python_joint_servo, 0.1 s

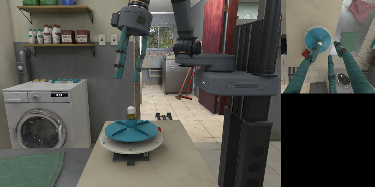R joints -5 -48 17 96 -23 62 73, 486 329 269, 21 14 -97, 53 82 23, 55. Torso joints 813. Camera 435 942 350, 0 -98 -22, -100 0 -1
arm.servo_j([-0.081, -0.846, 0.295, 1.682, -0.399, 1.084, 1.269])
arm.gripper.move(0.055)
torso.move(0.813)

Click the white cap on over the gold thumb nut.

arm.servo_j([-0.083, -0.844, 0.293, 1.676, -0.405, 1.087, 1.270])
